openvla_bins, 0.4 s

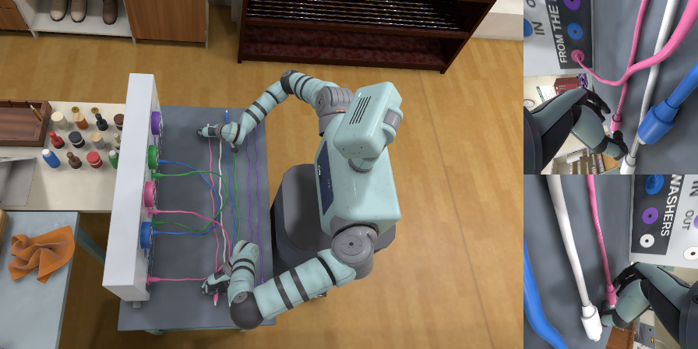R -221 -186 1595, -16 -27 95, -99 4 -15, 14, tips 14 21 90, 14 58 91, 5 36 63. L -158 414 1311, -5 92 40, 99 -2 16, 22, tips 13 -14 91, 14 -61 92, 5 -37 62. Base. Camera 1382, 12 -42 -90

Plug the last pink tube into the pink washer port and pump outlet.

128 128 128 128 128 128 44 128 128 128 128 129 128 128 128 128 129 131 129 127 136 139 53 128 127 128 128 129 128 128 128 128 128 128 128
